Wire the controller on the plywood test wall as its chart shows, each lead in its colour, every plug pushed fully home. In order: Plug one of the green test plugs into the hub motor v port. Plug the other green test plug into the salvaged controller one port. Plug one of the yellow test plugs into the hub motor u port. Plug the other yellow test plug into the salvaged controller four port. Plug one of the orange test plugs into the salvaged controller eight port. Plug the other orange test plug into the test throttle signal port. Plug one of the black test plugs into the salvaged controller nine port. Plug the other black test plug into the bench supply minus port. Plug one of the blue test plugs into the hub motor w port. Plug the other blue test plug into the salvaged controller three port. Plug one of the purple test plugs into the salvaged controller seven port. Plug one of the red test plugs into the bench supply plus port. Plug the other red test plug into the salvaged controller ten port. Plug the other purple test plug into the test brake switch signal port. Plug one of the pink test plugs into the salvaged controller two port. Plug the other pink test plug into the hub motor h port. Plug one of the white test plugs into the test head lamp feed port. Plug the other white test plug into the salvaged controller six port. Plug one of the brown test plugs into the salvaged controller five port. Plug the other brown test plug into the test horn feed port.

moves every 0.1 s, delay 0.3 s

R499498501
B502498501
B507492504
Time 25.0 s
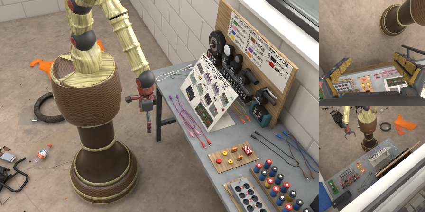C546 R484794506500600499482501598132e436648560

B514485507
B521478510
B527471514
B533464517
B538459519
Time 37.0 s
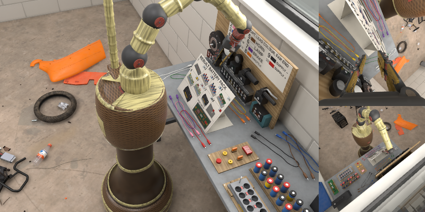C546 R589797633470594514410467527040e536662592

R497499535497534492500
R497499535496534493500
R497499534495533493500
R497499534494532494500
R497500532494531494500
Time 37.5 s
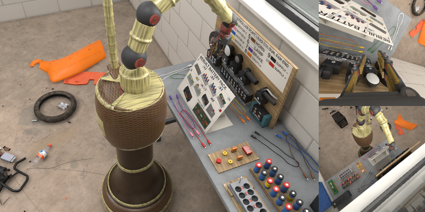C546 R588797650493597521434479573040e527658597

R498500531493530495500
R499499531493530496500
R499499526494525497500
R499499517496517498500
R499499507499510499500
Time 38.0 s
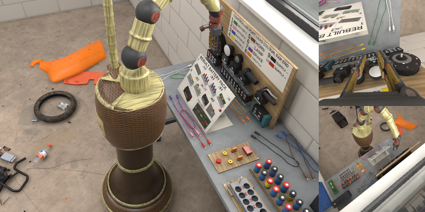C546 R588797669512599508484494598040e521659610

hold
hold
R499498498
hold
hold
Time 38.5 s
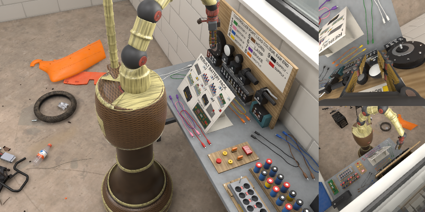C546 R588798678516599498512500599040e520663618

hold
R499499499
hold
hold
hold
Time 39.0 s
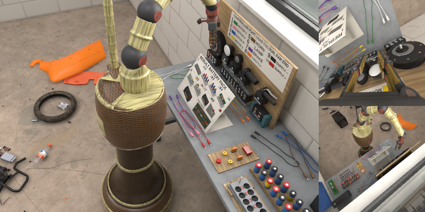C546 R588798678516599499511500599040e520664618

R500500499
R500504499e504511505
R499510498e504517505
R498516498e504522505
R499521498500500500500e505525506
R499520498e505525505
R499518498e504524504
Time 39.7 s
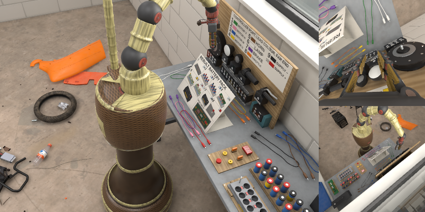C546 R587801678516599498511500599040e520666619

R500514499e503522503
R499514498e503522504
R499515498e503522504
R499515498e503522504
R500515499e503522504
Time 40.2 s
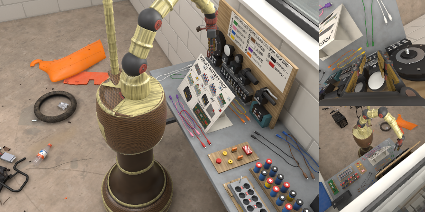C546 R588812678516599498511500599040e521676619

R500514499e503521504
R499514499e503521503
R499514499e503521503
R499516498e503522504
R499515498e503521504
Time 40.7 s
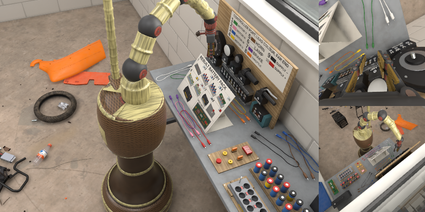C546 R588821678516599498511500599040e521685619

R499513498e503520503
R500513499e502521503
R500516499e503523504
R499516499e503522504
R499514499e503520504
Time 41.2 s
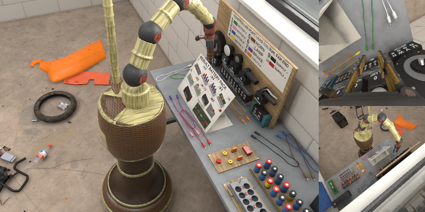C546 R587830678516599498511500599040e521695619

R499512499e503519503
R499513498e503520504
R500513498e503520504
R500513498e503520504
R500512499e502519503
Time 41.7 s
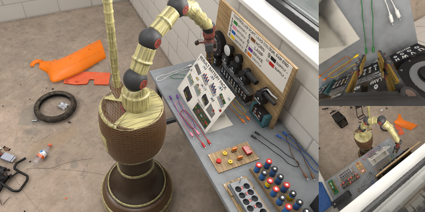C546 R587839678516599498511500599040e521704619

R499508499e501517502
Re501512501
hold
hold
hold
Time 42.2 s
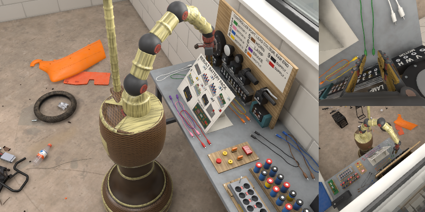C546 R587845678516599498511500599040e521710619

hold
R504505500
R507510501500501500500
R509513502
R509511502500501500500
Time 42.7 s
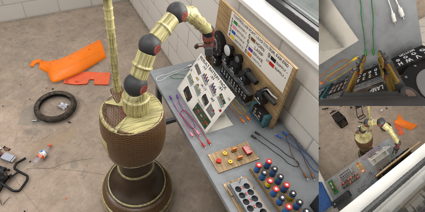C546 R588844678516599498511500599040e520710619

R505506500
hold
hold
hold
hold
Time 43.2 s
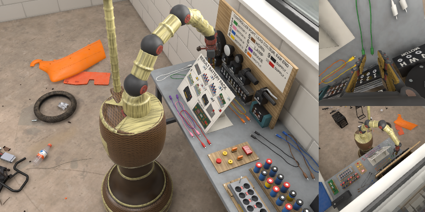C546 R592850679515599498513500599040e524716621

hold
R499505500500500500486
R498513500
R496524499
R496529499
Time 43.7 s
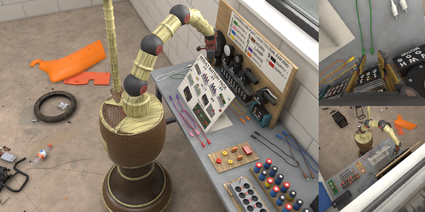C546 R592851679516599498513500599040e524716621

R497525499
R499516499
R500506499
hold
hold
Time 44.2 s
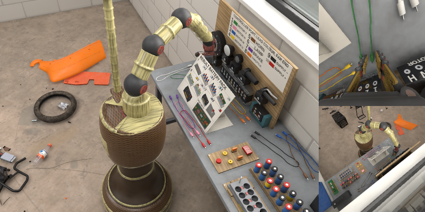C546 R591863679515599497513501599026e527722625

hold
R499499499
hold
R499500499
R499501498
R499503498
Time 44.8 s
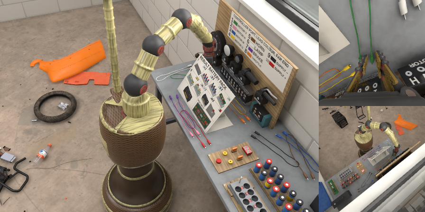C546 R590865679516599498513500599026e527724625

R499498499
R499498498
hold
hold
hold
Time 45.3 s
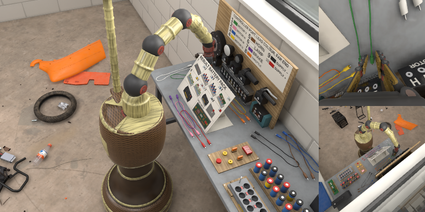C546 R590865679515599498513500599026e527724626

hold
R500499498500501500500
R500500499500501500480
hold
hold
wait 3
